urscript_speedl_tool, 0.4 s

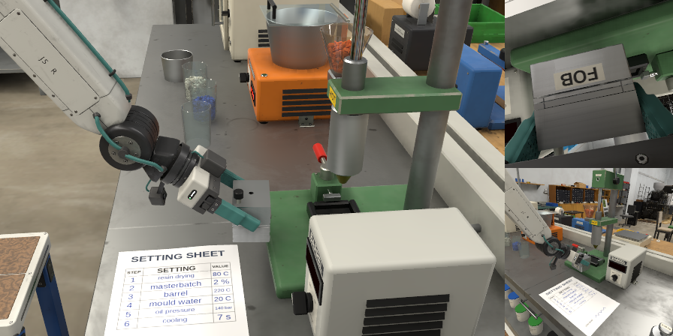R -1 491 721, 82 57 1, -1 0 100, 80. Camera 569, 0 50 87, 100 0 0

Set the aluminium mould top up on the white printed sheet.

speedl(in_tool([0.101, -0.175, -0.123, 0.25, 0.01, 0.18]), a=5)
rq_move(93)
